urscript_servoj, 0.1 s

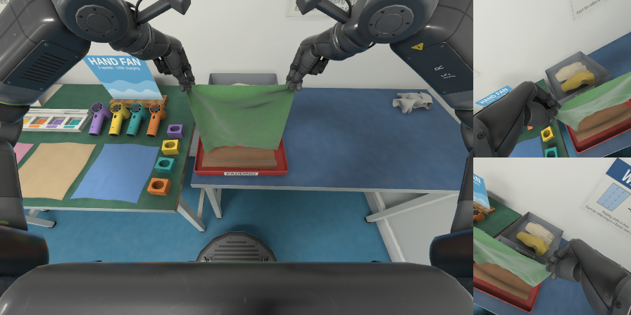R joints 89 47 -58 119 -110 94 -110, 455 -140 1124, 1 21 -98, 100 0 1, 0, tips 18 50 124, 24 56 127, 5 35 117, -10 42 56, -22 42 51. L joints 90 44 -59 118 69 -94 72, 455 122 1124, 0 -21 -98, -100 1 0, 0, tips 17 -49 122, 26 -53 126, 5 -36 118, -10 -43 56, -22 -42 51. Torso joints 296. Base. Head 0 55. Camera 83 0 1373, 54 0 -84, 0 -100 0
servoj([1.5497, 0.8124, -1.0141, 2.0790, -1.9188, 1.6348, -1.9164]) # right
rq_move(255) # right
set_thumb([0.018, 0.050, 0.124]) # right
set_index([0.024, 0.056, 0.127]) # right
set_middle([0.005, 0.035, 0.117]) # right
set_ring([-0.010, 0.042, 0.056]) # right
set_little([-0.022, 0.042, 0.051]) # right
servoj([1.5639, 0.7610, -1.0348, 2.0660, 1.2106, -1.6469, 1.2518]) # left
rq_move(255) # left
set_thumb([0.017, -0.049, 0.122]) # left
set_index([0.026, -0.053, 0.126]) # left
set_middle([0.005, -0.036, 0.118]) # left
set_ring([-0.010, -0.043, 0.056]) # left
set_little([-0.022, -0.042, 0.051]) # left
set_torso([0.296])
set_base([0.000, 0.000, 0.0000])
set_head([0.0009, 0.9599])

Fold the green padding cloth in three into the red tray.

servoj([1.5710, 0.8257, -0.9938, 2.1321, -1.8776, 1.6728, -1.8763]) # right
rq_move(254) # right
set_thumb([0.020, 0.086, 0.101]) # right
set_index([0.018, 0.031, 0.115]) # right
set_middle([0.004, 0.033, 0.115]) # right
set_ring([-0.011, 0.042, 0.056]) # right
set_little([-0.021, 0.041, 0.051]) # right
servoj([1.5959, 0.7748, -1.0292, 2.1162, 1.2536, -1.6764, 1.2962]) # left
set_thumb([0.021, -0.080, 0.103]) # left
set_index([0.017, -0.030, 0.116]) # left
set_middle([0.004, -0.031, 0.115]) # left
set_little([-0.021, -0.042, 0.051]) # left
set_base([0.000, 0.000, -0.0001])
set_head([0.0006, 0.9571])
